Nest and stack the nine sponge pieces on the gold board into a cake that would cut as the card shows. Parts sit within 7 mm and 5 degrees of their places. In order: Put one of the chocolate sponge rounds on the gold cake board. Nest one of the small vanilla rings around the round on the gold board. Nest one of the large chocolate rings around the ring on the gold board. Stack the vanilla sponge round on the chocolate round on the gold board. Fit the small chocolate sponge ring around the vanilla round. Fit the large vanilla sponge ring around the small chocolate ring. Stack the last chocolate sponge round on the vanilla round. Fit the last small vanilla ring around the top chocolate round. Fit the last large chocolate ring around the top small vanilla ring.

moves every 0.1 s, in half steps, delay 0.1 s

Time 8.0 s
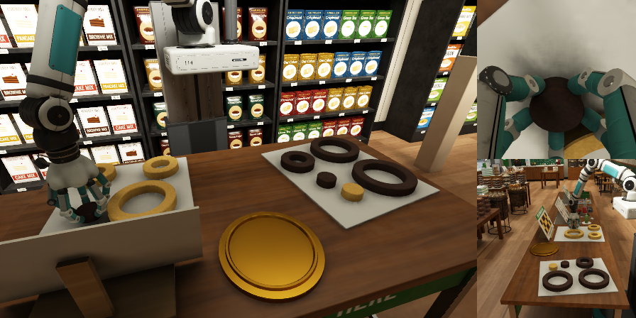C529 R403600365500600500595500530050t500468646i530490646m520527646r480527646l469490646e427453416

R500490502
R500478502
R502458502
R507446503
R536450503
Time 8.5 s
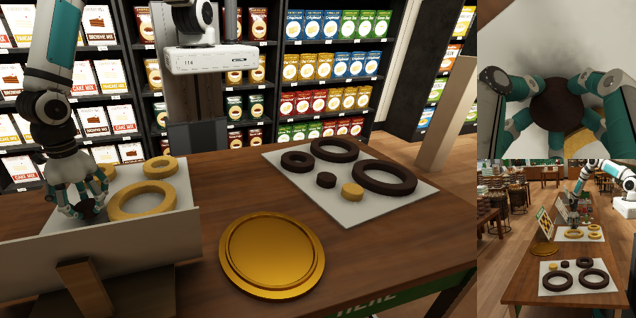C529 R403596365500600500595500530050t500468646i530490646m520527646r480527646l470490646e427449418

R572464506
R596476508
R606486512
R607490516
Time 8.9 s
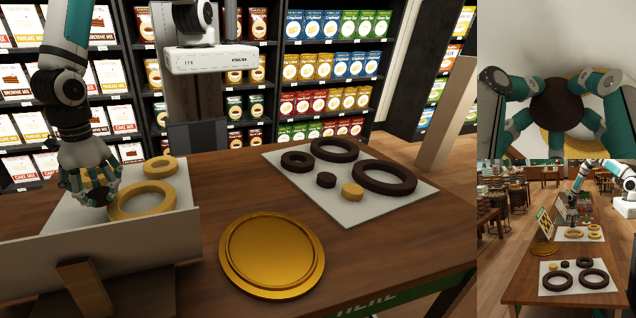C529 R416588365500600500595500530050t500468646i530490646m520527646r480527646l470490646e436441420

R606492518
R606494520
R606496518
R607496516
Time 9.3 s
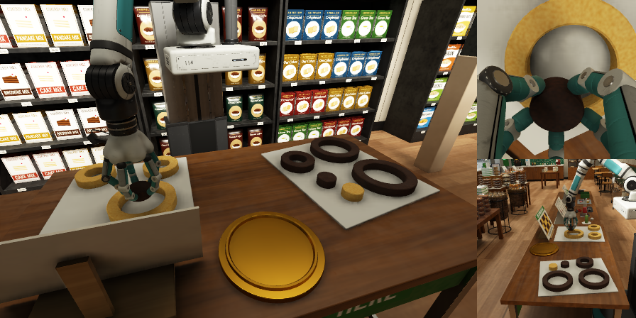C529 R440586369499600500595501530050t500468646i530490646m520527646r480527646l470490646e449436420

R606498512
R606500508
R607500502
R605500492
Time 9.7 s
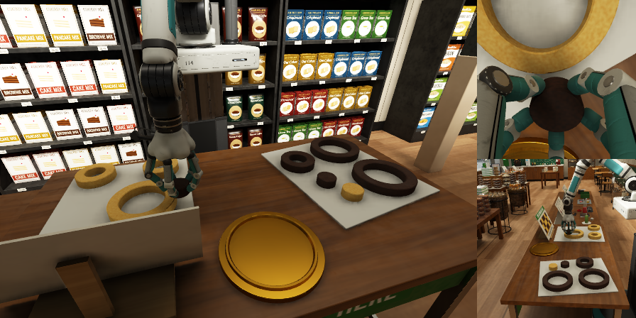C529 R464586371499600500595501530050t500468646i530490646m520527646r480527646l470490646e463434420

R603502483
R601504472
R597504462
R591506448
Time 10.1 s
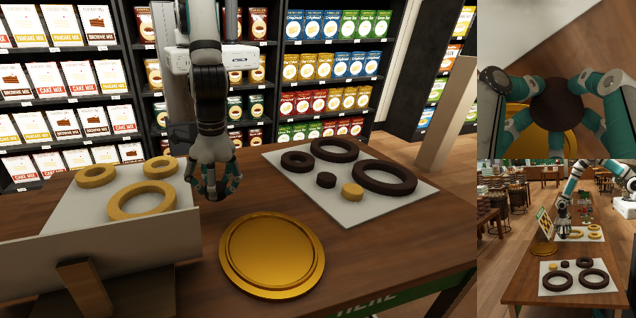C529 R488587367499600500595501530050t500468646i530490646m520527646r480527646l470490646e476438420

R583506439
R575508429
R568510423
R552514429
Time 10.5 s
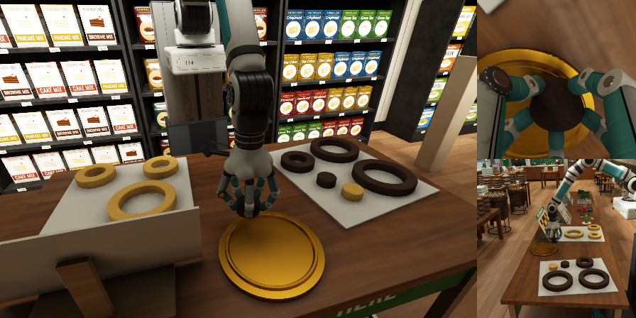C529 R507589353499600500595501530050t500468646i530490646m520527646r480527646l470490646e486448416

R538514442
R522512461
R510512480
R502506492
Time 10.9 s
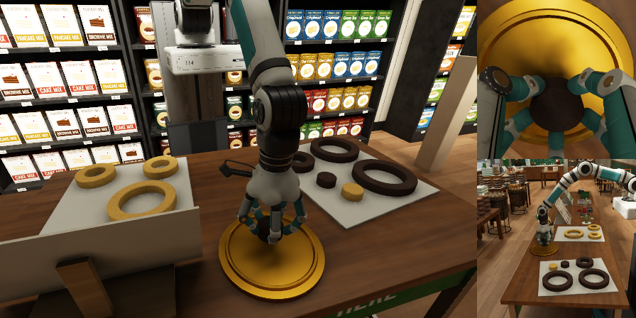C529 R516592340499600501595500530050t500468646i530490646m520527646r480527646l470490646e490461411

R498500498
Rm498496498r502496498
hold
hold
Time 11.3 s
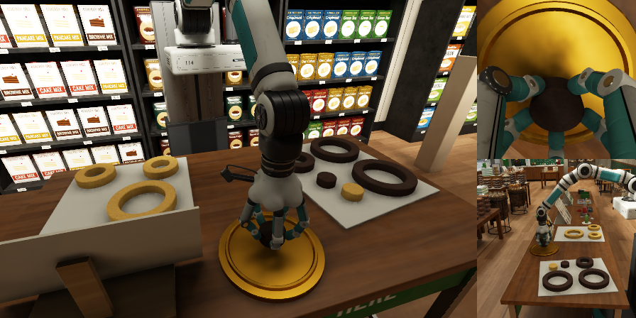C529 R517593339500600500595500530050t500468646i530490646m520527646r480526646l470490646e490463411

hold
R496498501
hold
R496498501
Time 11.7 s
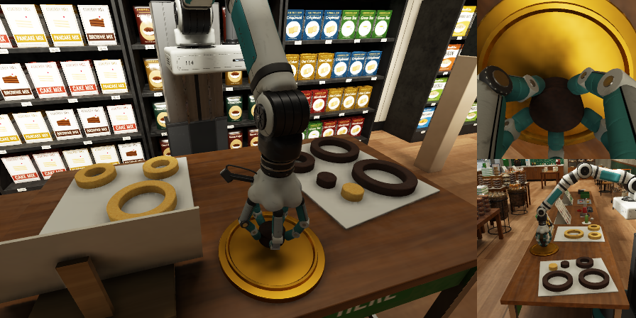C529 R517594339500600500595500530049t500468646i530490646m520526646r480526646l470490646e490463411

hold
hold
hold
R498508500
R496518499
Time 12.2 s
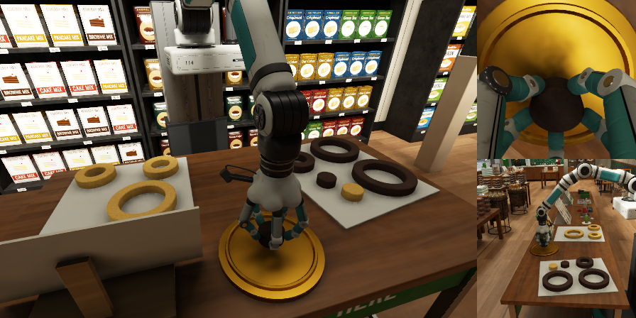C529 R517594339500600500595500530049t500468646i530490646m520526646r480526646l470490646e490463411

R496522501
R498518502
R498512502
R498506502
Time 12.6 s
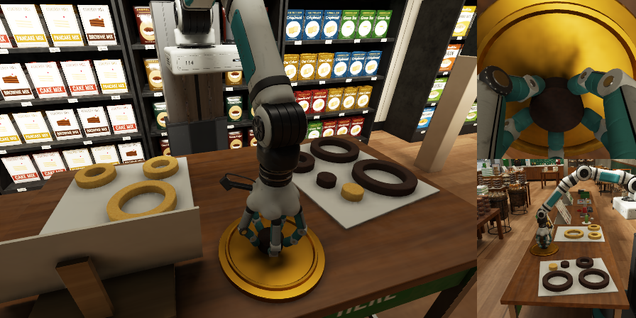C529 R516598339500600500595500530049t500468646i530490646m520526646r480526646l470490646e490467410

R498502502
hold
hold
Rt500501500i497501499m498497500r502498500l503501499
R498500500i499500500m499499500r501499500l501500500
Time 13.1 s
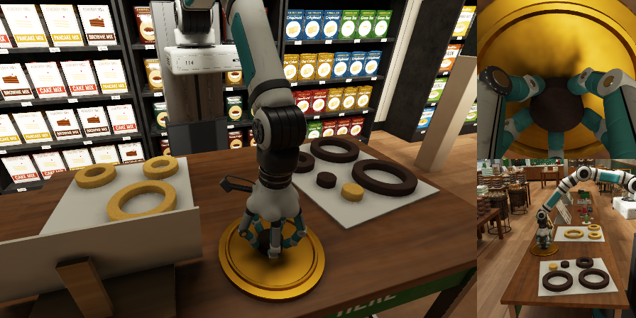C529 R516599339500600500595500530049t500468646i530490646m520526646r480526646l470490646e490468409

R498498500t500499500i501500500m500500499r500500499l499500500
R498496502m500501500r499500500
R498492502t500499500i501500500m501501500r499501500l499500500
R498482502t500499500i501500500m501501500l499500500
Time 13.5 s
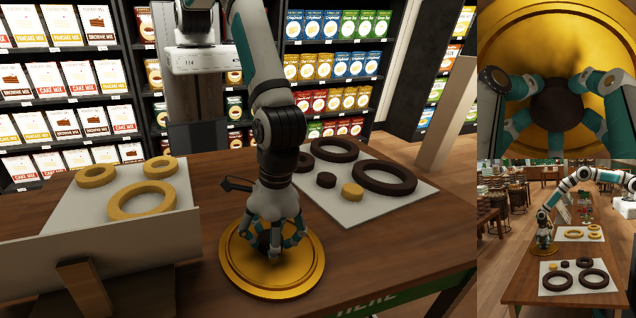C529 R516599339500600500595500530052t500466646i531490646m520528646r479527646l468490647e490468409

R497466506t500497500i503499500m502502500r498503500l497499500
R491456517t500493500i507498500m504506500r496506500l493498500
R474456540500502500500t500490500i510497500m506508500r494509500l490497500
R455464567500504500500t500489500i512496500m507510500r494510500l488496500
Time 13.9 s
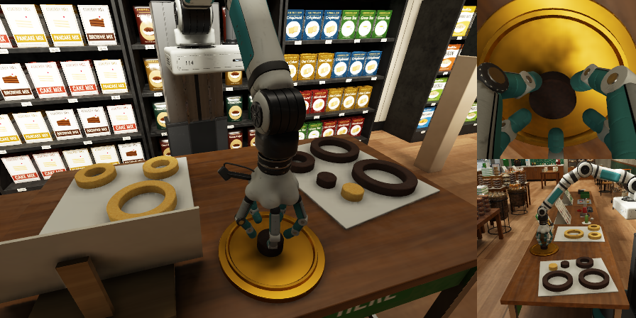C529 R515592341500600500595500530062t500461646i536488647m523531646r477531646l464488647e489461411

R441472582500504500500t500489500i512496500m507510500r493510500l488496500
R437478586500504500500t500489500i512496500m507510500r493510500l488496500
R431484585502504500500t500489500i511496500m507510500r493510500l489496500
R427488582502504500500t500489500i511496500m507510500r493510500l489496500
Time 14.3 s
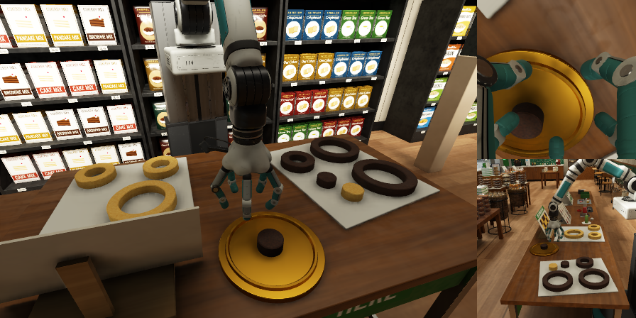C529 R502586359500600499596500527091t500447646i550484647m532543646r468543646l450484647e484444417

R424490579502504500500t500489500i511496500m507510500r493510500l489496500
R422492579502504500500t500489500i511497500m507510500r493509500l489497500
R420494576502504500500t500489500i511497500m507510500r493509500l489497500
R419494574500504500500t500489500i511497500m507509500r493509500l489497500
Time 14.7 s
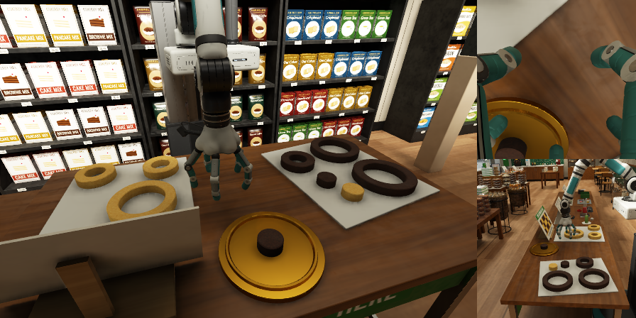C529 R486585376500600500597500524120t500433647i564479647m540555647r460555647l436479647e476433423

R417496574500504500500t500488500i511496500m506509500r494509500l489496500
R415498573502504500500t500489500i511496500m506509500r494509500l489496500
R415498569502506502500t500491500i510497499m505508500r495508500l491497499
R415498569t500494500m503504500
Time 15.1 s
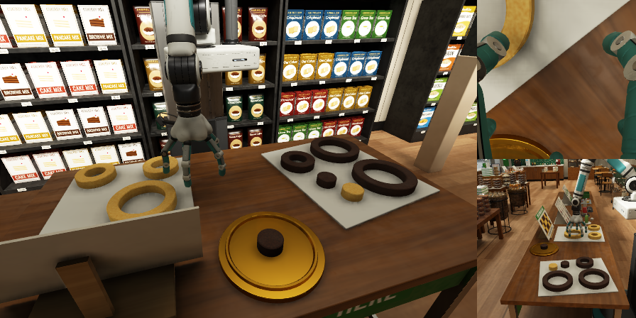C529 R467584392501600500598499521149t500418647i578475647m549567647r452566647l422475647e466427427

R415502569500504500500t500498500
R415504569500504500500
R415504569502504502500
R418506568502504502500
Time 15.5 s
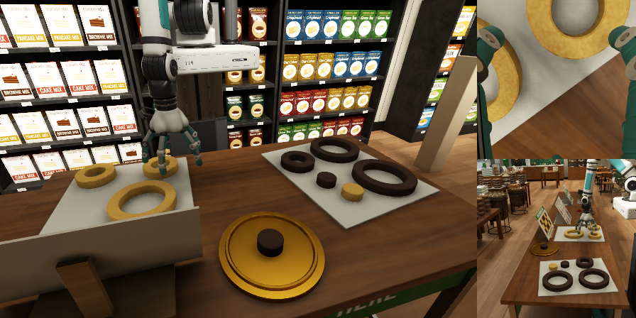C529 R449585408500600500598500518156t500414647i582474646m550570647r449570647l419474646e453423431

R428508559500504500500
R442510550500504500500l499500500
R463512534
R480512521
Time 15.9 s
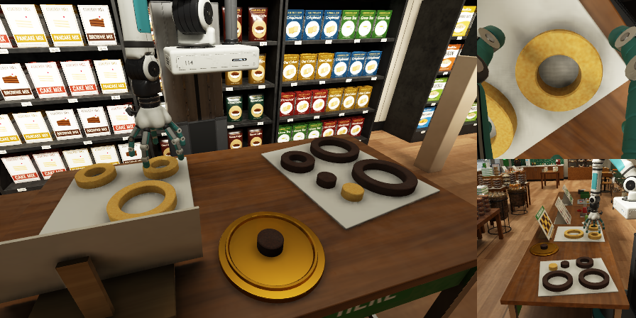C529 R434587420500600500599500514156t500414647i582474646m550570647r450570647l418474646e440423434

R490506510
hold
hold
hold
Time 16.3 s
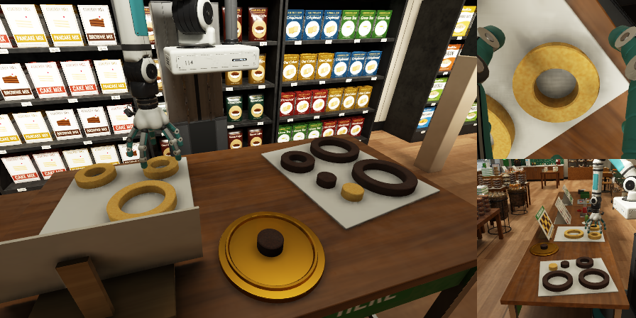C529 R432588421500600500599500515156t500414647i582474646m550570647r450570647l418474646e437425434

hold
hold
R502500500
hold
hold
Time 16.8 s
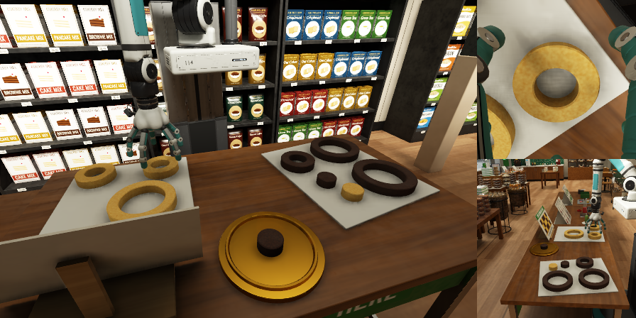C529 R433588421500600500599500515156t500414647i582474646m550570647r450570647l418474646e437425433

R500500502
hold
R500502502t500502500i497501500m499499500r501499500l502501500
R500520502t500505500i494502500m497496500r503496500l506502500
R500538502t500508500i491503500m495493500r505493500l509502500
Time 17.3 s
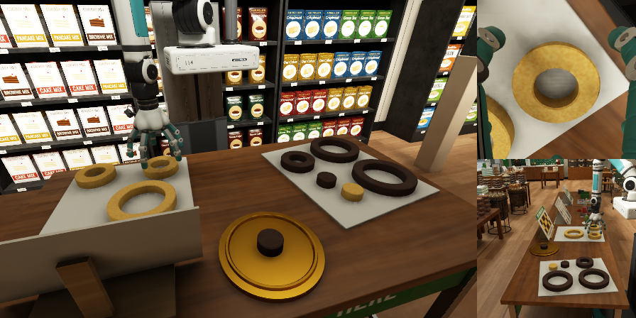C529 R433589421500600500599500515154t500416647i580474646m550569647r450569647l419474646e437425433

R500546502t500510500i491503500m494492500r505492500l510503500
R500542502t500508500i490503500m494492500r506492500l510503500
R500530502t500506500i490503500m494492500r506492500l510503500
R500516502t500505500i489503500m494491500r506491500l510503500
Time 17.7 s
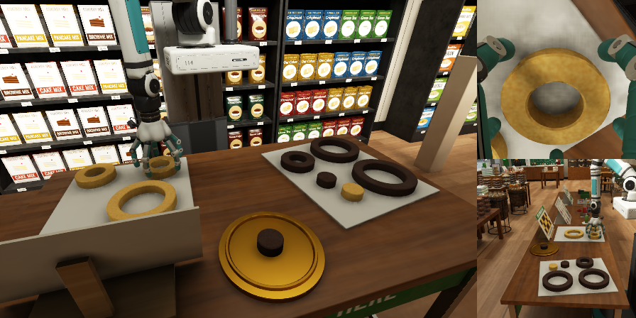C529 R433599421500600501599500515130t500427647i568478646m543559647r457559647l432478646e434434426

R500508502t500506500i495502500m497496500r505492500l505502500
R500502502t500507500i496501500m497496500r502497500l504502500
R500500502t500501500m499499500l502501500
R500500502t500498500i493502500m496495500r504495500l507502500
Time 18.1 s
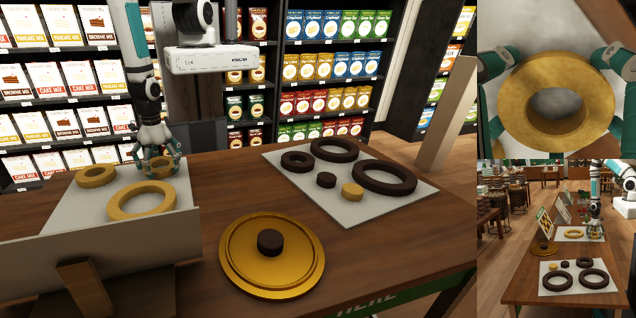C529 R433601421500600500599500515115t500434647i561480646m538553647r461553647l438480646e434436424

Ri493502500m496495500
R500500502l507502500
hold
Rm497496500
R500498502
R500490502
R500480502r503496500
R504462499
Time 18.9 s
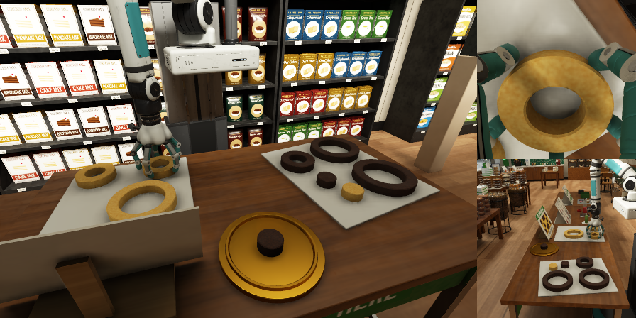C529 R432600421500600500599500515114t500432647i559480646m537551647r462552647l440480646e434436424

R512450492
R534454472
R558464450
R575474437
